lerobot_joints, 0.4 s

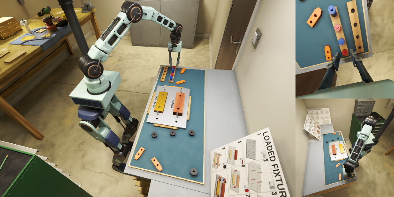R joints -51 51 -3 74 3 55 -43, 429 457 67, 0 0 -100, -100 0 0, 38. Torso joints 402. Base. Camera 549 -608 786, -23 66 -72, 96 25 -8
{"j1.pos": -50.7, "j2.pos": 50.7, "j3.pos": -3.0, "j4.pos": 74.2, "j5.pos": 2.8, "j6.pos": 55.2, "j7.pos": -42.7, "grip.pos": 28, "t1.pos": 402.4, "forward.pos": 0.0, "left.pos": 0.0, "turn_left.pos": 0.0}

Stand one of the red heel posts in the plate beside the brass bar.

{"j1.pos": -50.5, "j2.pos": 52.5, "j3.pos": -2.8, "j4.pos": 74.4, "j5.pos": 2.7, "j6.pos": 53.3, "j7.pos": -42.7, "grip.pos": 10, "t1.pos": 402.5, "forward.pos": 0.0, "left.pos": 0.1, "turn_left.pos": 0.0}
